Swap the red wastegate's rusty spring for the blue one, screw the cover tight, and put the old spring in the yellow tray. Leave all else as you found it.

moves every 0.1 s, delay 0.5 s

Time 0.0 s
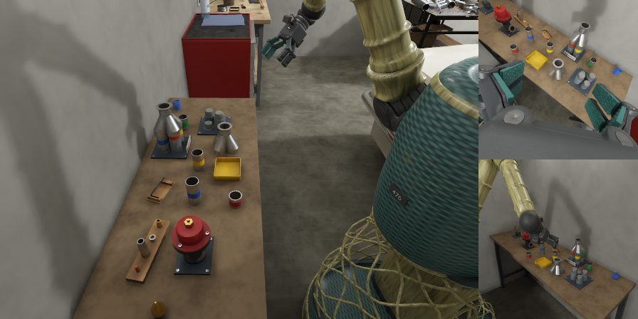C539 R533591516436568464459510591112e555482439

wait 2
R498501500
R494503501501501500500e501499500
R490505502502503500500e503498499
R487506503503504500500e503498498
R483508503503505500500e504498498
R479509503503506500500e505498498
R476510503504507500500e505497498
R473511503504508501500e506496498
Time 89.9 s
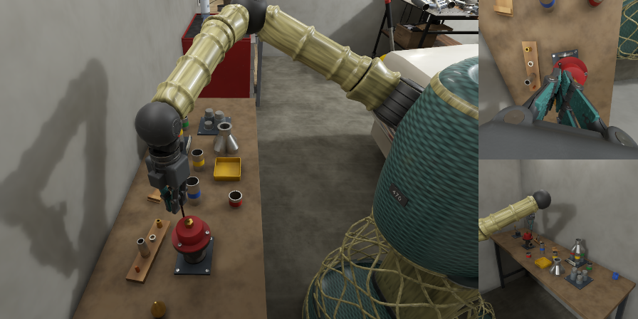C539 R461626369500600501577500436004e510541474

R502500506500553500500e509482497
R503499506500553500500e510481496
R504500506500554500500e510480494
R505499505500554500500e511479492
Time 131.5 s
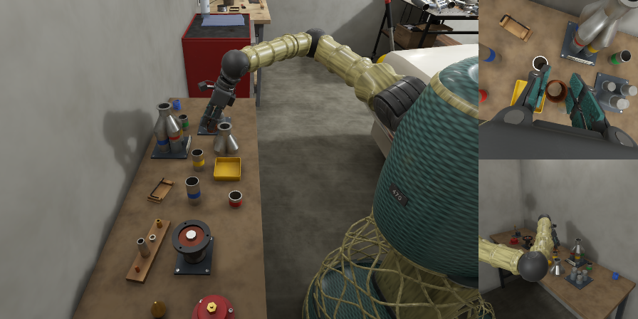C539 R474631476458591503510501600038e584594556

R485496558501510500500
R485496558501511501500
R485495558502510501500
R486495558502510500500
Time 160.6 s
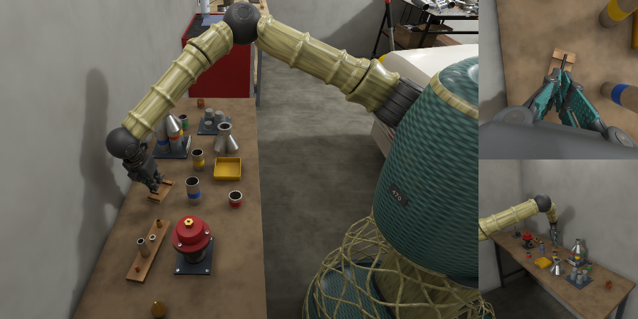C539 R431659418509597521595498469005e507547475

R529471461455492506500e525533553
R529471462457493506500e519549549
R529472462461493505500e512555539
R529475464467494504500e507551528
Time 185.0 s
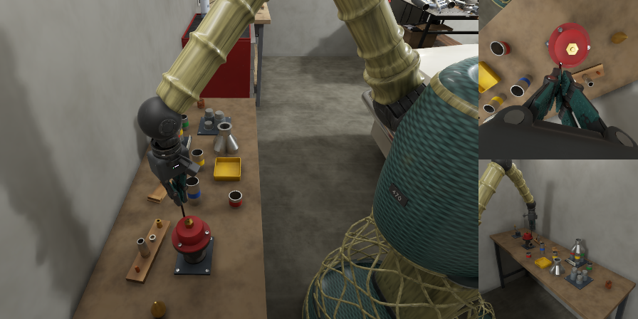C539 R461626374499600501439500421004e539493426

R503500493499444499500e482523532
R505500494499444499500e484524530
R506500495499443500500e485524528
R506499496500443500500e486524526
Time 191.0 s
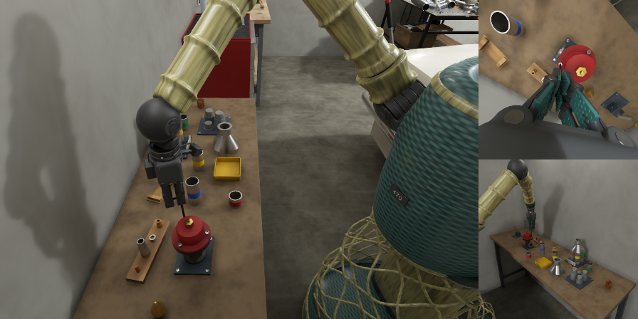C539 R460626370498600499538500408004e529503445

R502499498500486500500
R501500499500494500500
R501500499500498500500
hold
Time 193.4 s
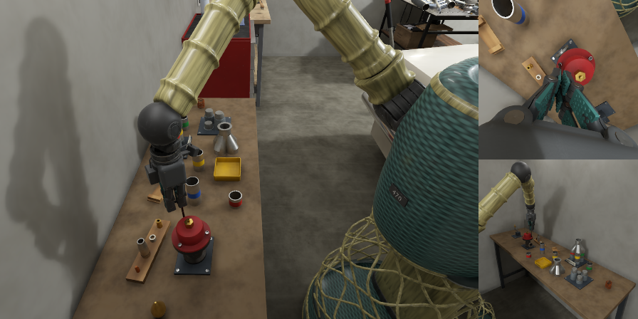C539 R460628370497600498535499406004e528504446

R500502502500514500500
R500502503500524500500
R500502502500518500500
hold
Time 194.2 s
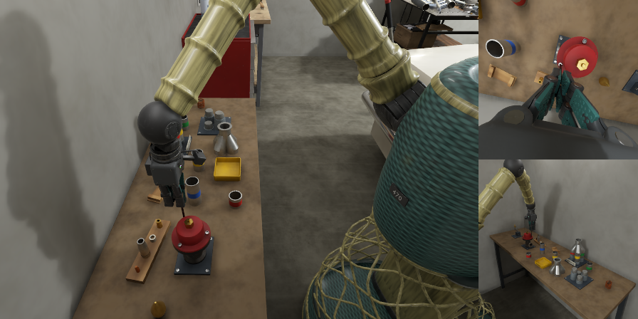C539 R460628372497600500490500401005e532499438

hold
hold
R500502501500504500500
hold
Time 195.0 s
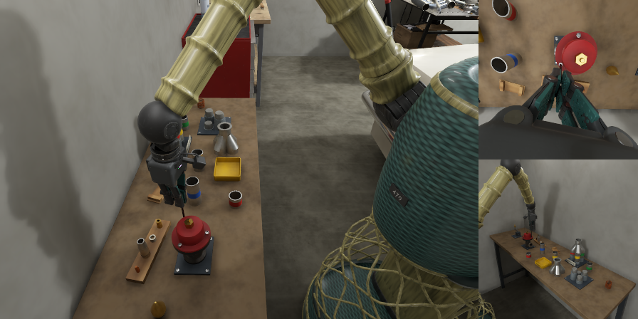C539 R460628373497600501469500405005e534497434

R499494499500495500500
R497494497500487500500
R495496493500474500500
R492498489500460500500e481520521
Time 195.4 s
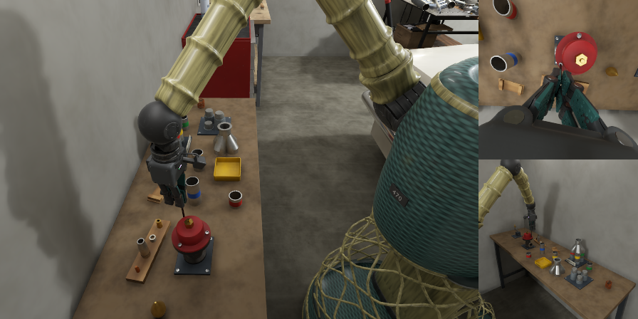C539 R460628372497600500475499403004e534498435

R491498485500448500500e477526525
R493498483500444500500e476528523
R496498481499443500500e478529519
R498499481499443499500e480527515
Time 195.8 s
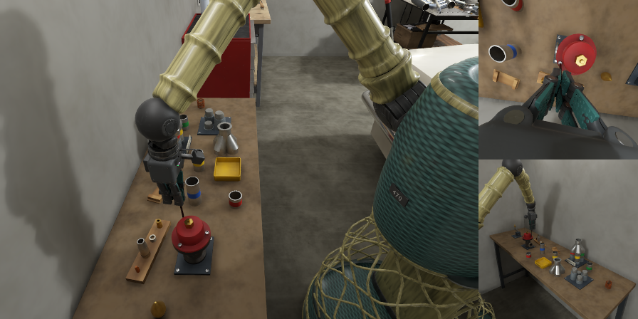C539 R459625371498600500496500400004e532500439

R502499482500442499500e481527512
R505499483500442500500e483525511
R508499483499442500500e485524509
R510500485499443500500e487522508
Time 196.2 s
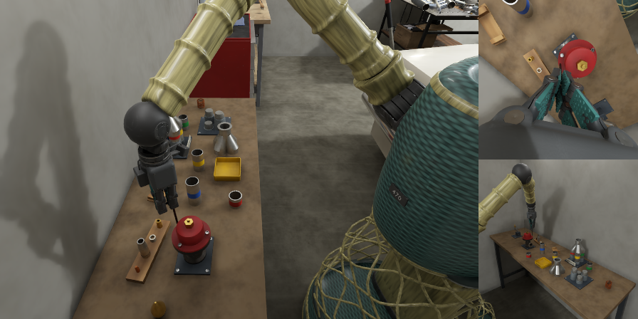C539 R456625364498600498570500429004e522511449

R512501488500443500500e488521508
R514501491500443499500e490519508
R514500494500444499500e491518508
R513501496500450499500e493516508
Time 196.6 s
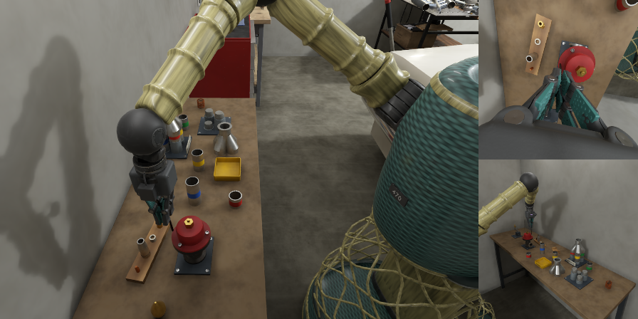C539 R457624357500600498600500508004e515522453

R511501498500458500500e494513507
R508501499500471500500
R505500500500483499500
R502500499500492499500
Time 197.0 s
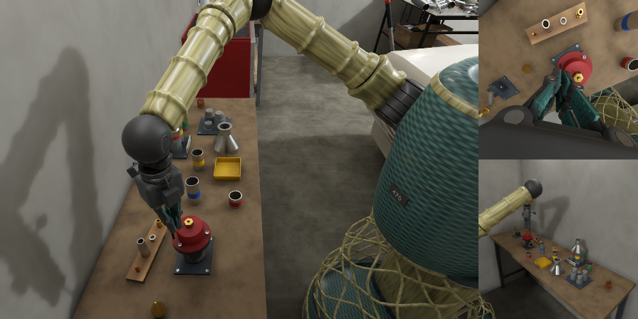C539 R462625353502600499567500574004e511529456

R500500499
hold
R501500500
hold
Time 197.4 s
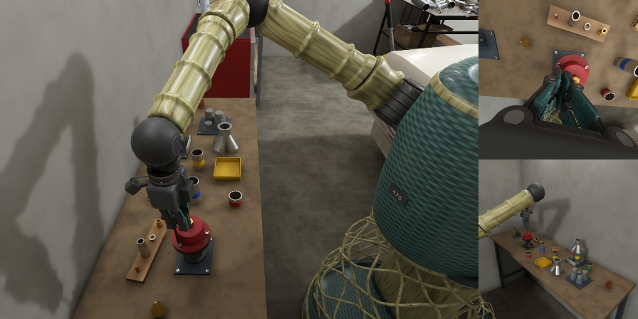C539 R466625352502600500516499599004e508534459

hold
hold
R500502500
R501504500499500500500
R501505499
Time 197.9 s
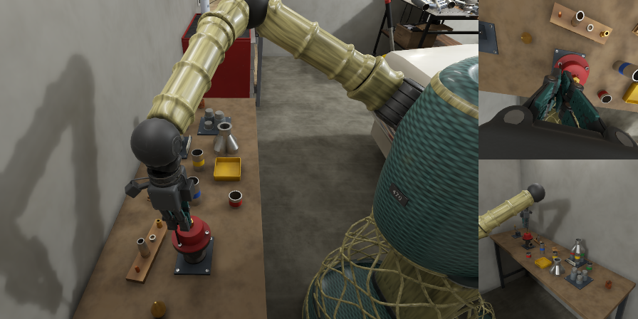C539 R467625352503600500515499599004e508535459

R500503499
hold
R500500500
hold
hold
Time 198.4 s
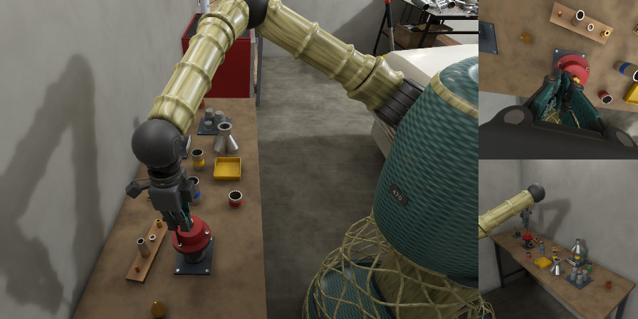C539 R467627352503600499515500599004e508535459

hold
R500500498500513500500
R499501496500528500500e503492493
R498501495501540501500e505487489
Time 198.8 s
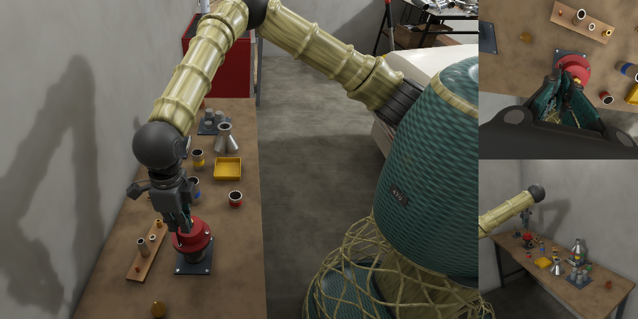C539 R467627352503600499515500599004e508536459

R497501495501549502500e507482485
R495501495501554501500e509479483
R494501496501555501500e510478481
R494501498501555501500e511478481
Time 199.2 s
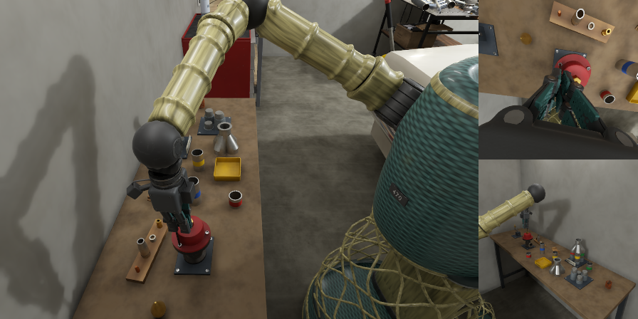C539 R466627352503600499528500596004e508534458

R494502499501556501500e512477480
R493502501501556501500e513477478
R493502502501557501500e514476476
R494502504502559501500e516476474
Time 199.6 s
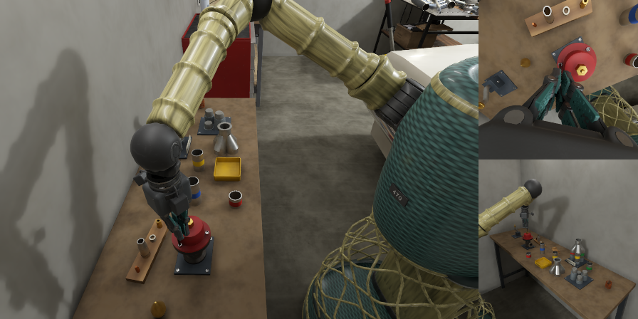C539 R465627349502600498585499552004e512526451

R495502505502558500500
R496502506501558500500
R497502508501559500500
R499502508502559500500e521478466
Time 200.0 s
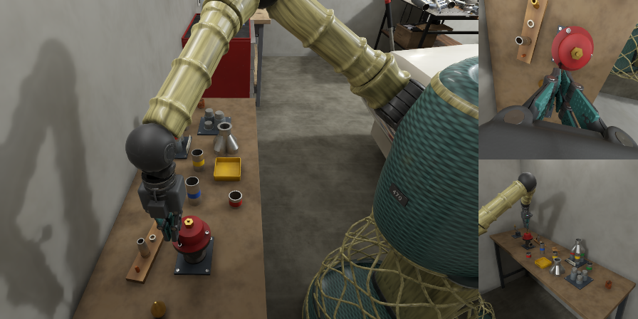C539 R462627349500600497596499471004e517516443

R501503508502558500500e521480465
R502503507502558500500e522482462
R504503507502559500500e524483459
R505503506502558500500e525485457
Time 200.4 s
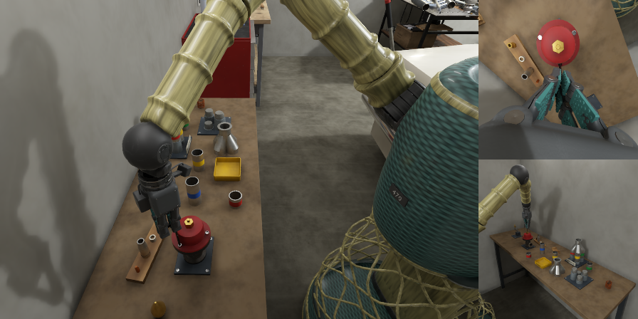C539 R460627351499600498548499412004e523508434

R506503506502558501500e526487455
R507503504503558500500e526491453
R508503503503558500500e526494451
R507503501503551500500e522497456
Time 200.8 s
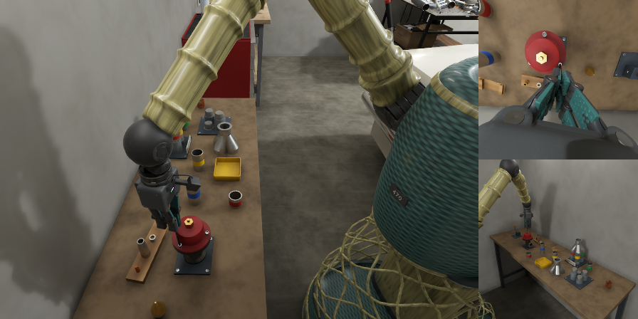C539 R460627354499600499453499412004e534498417

R506503500502539500500e517500465
R504500500502524500500
R502496501
R500494501503494499500
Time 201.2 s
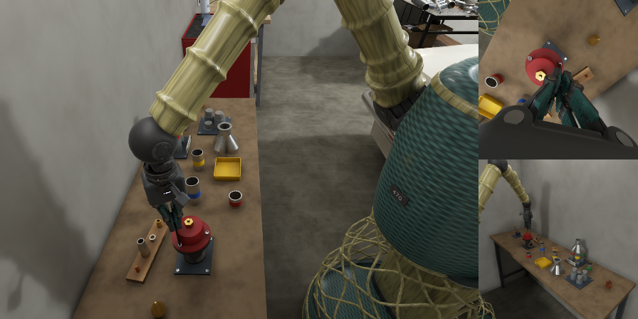C539 R462627356500600500402500480004e545493400

R498495501502481499500
R497499500501466500500
R495501499500453499500e480502537
R494500498499446499500
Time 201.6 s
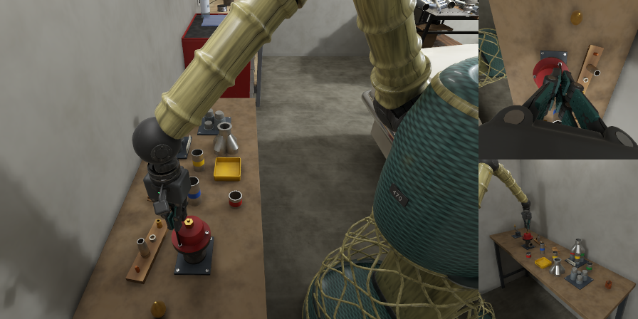C539 R464627356500600501405500530004e551493390

R493500498499444499500
R495499496499444500500
R496500493499443500500e476512540
R497500493499444499500e475515540
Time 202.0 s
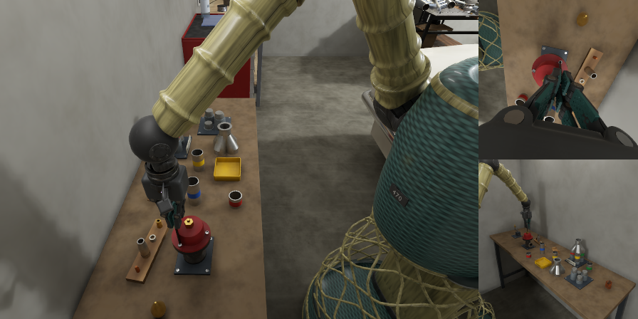C539 R463625356499600504400500493004e546493398

R498500494500444499500e476518537
R500500493500444500500e478519535
R501500492499444500500e478521533
R502500493499443500500e479522531
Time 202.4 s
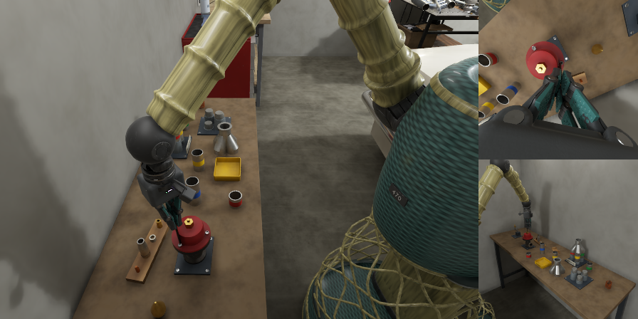C539 R461625355497600502439500421004e536497416

R504500494500444499500e480523529
R505500494500444499500e481525527
R506499495499443500500e483525525
R507500497499444500500e484524524
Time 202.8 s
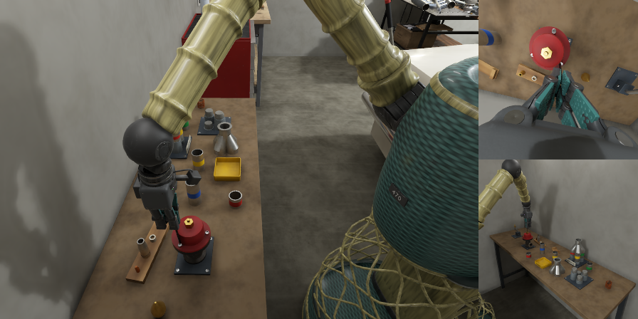C539 R460625352497600500519500402004e526505431

R507500499500444500500e485524521
R507500500500443500500e486524519
R507500501500443499500e488524518
R506499502500445499500e489523516
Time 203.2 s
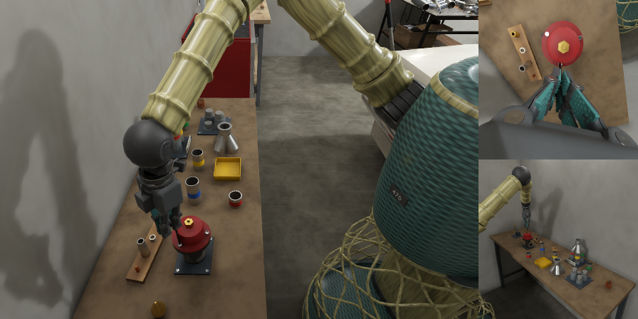C539 R461625350499600498586500450004e518515443

R505500504500446500500e490521515
R504500504500446500500e491520514
R504500505500446500500e492520513
R503500505500449499500e493518511
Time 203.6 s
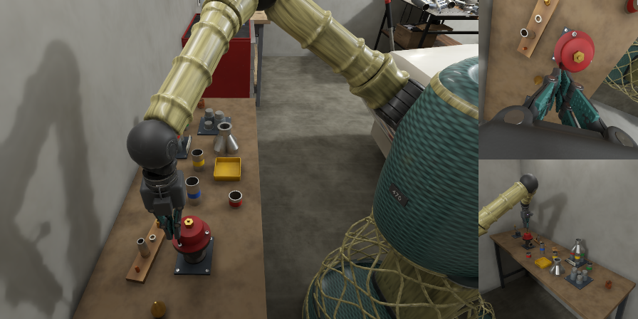C539 R464625349501600497595500532004e512525452

R501500505500455499500e494515509
R500500504500464500500e496512507
R500500502500477500500
R500500501500487500500
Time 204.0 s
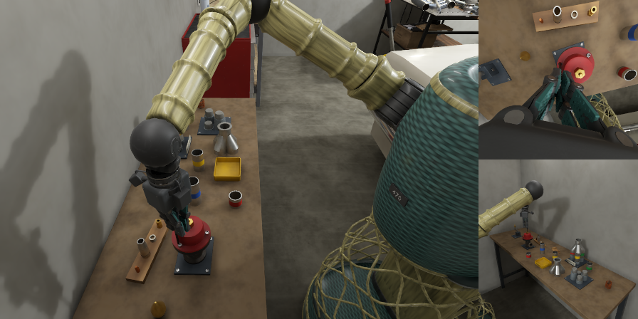C539 R466625351502600499541500591004e508534458

hold
hold
R500499500500500500500
hold
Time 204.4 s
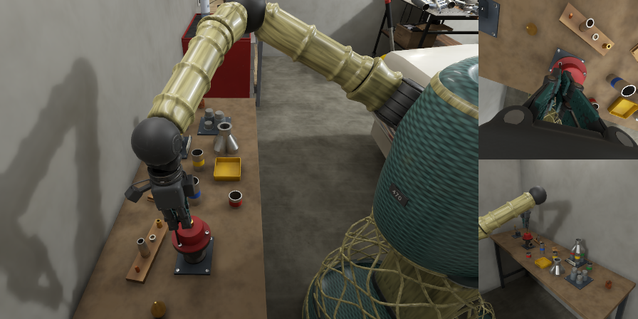C539 R467626353503600500481500598004e507540462

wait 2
R501501500
R501503500501500499500
R500504499
R500505499
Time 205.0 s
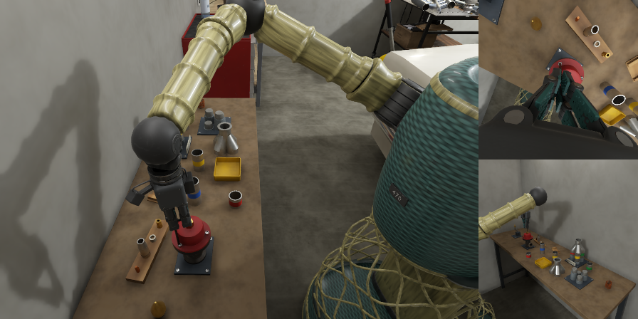C539 R466625354503600501473500596004e507540462

R500504500
hold
hold
hold
R501500498500513500500
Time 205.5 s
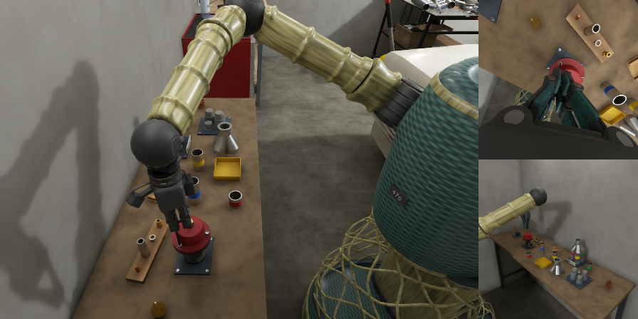C539 R466627353504600502473500596004e506540461

R501501496500528500500e502493496
R500501495500540501500e503489493
R499501494500548501500e506484491
R498501494500552501500e507482488
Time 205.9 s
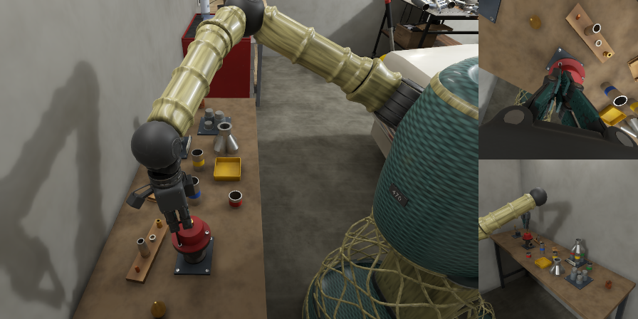C539 R466627354504600501473500596004e506541461

R497501494501554501500e508480487
R496501495501555501500e508480485
R495501496501556501500e510479484
R494502498500555501500e511478483
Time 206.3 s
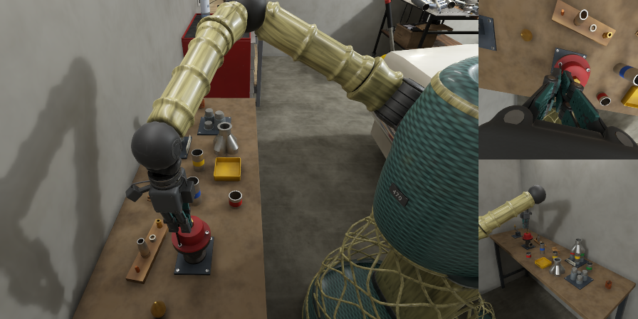C539 R466627352504600499529500596004e508535458

R493502499500555501500e512477481
R493502500501556501500e512477479
R493502501502557500500
R494502503501558500500
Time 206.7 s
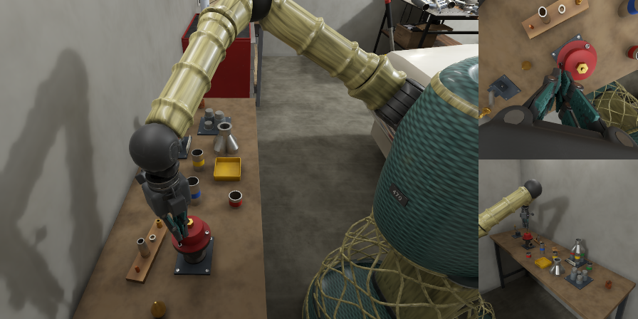C539 R465627349502600497590500544004e511527452

R495502505501557501500e518475473
R496502506502558500500e518476471
R497502507502558500500e519477468
R499503507502558500500
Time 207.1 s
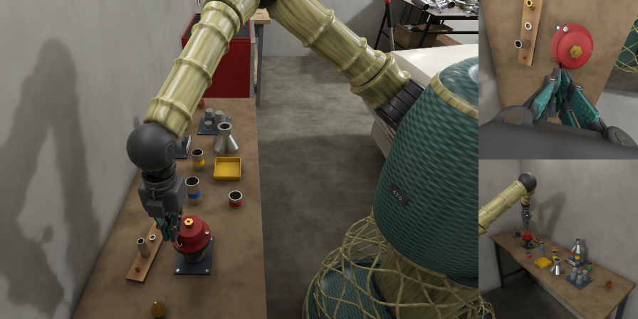C539 R462627349500600496592499462004e517517444

R501503508501558500500
R502503507501557500500e522481462
R503503507502558500500e522483460
R505503506502558500500e524485458
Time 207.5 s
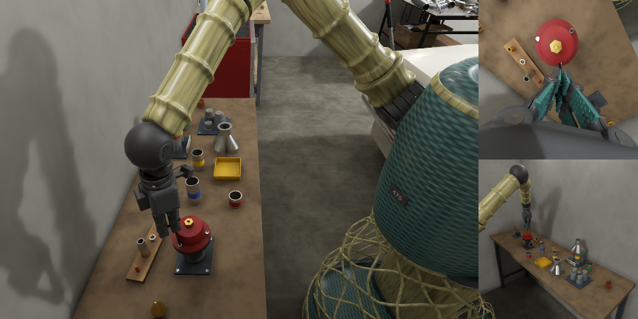C539 R460627351497600498531499405004e524507433

R506503505502558500500e525488456
R506503504502551501500e523491458
R505503502502540500500e518495465
R503500501503525500500e513497475
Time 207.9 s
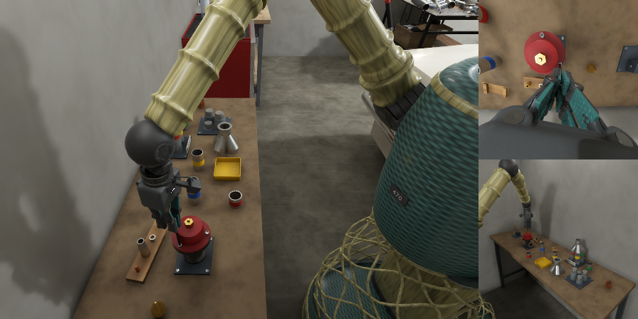C539 R460627354498600500446499416004e534498418

R502496501503511500500
R500494501502496500500
R498495500502482500500
R497498498501467500500
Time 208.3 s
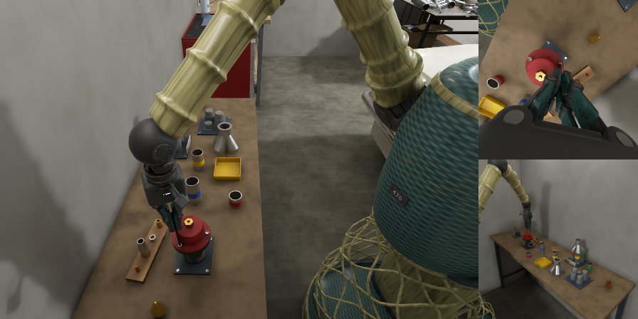C539 R462627356499600501405499469004e541494406

R496500496500454500500e482506533
R496500495499446499500
R496500495499443499500
R496500494499444500500e477515539
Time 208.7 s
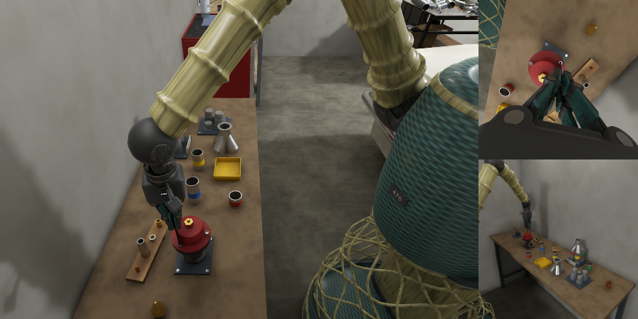C539 R462625356499600504404500473004e544494402

R499500492499444500500e476518539
R500500493499444499500e477520537
R501500494500444499500e478522534
R503500493500444500500e479523532
